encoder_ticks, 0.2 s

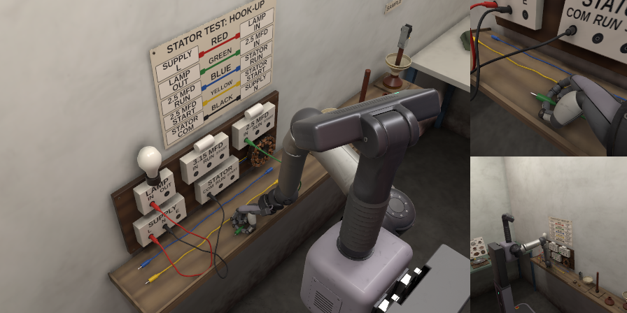R joints 108 13 -2 103 -62 43 57, 465 -105 -1, -11 57 -81, 99 10 -7, 0, tips 13 30 90, 15 48 91, 6 37 53, -9 36 48. Torso joints 822. Base. Camera -167 515 1181, 52 -50 -70, -70 -71 -1
3273,2197,2023,3219,1343,2535,2699,0,13,30,90,15,48,91,6,37,53,-9,36,48,822,0,0,2048

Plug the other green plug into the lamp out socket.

3284,2199,2020,3232,1340,2534,2701,0,16,45,81,18,33,82,6,37,53,-9,36,47,822,0,0,2048
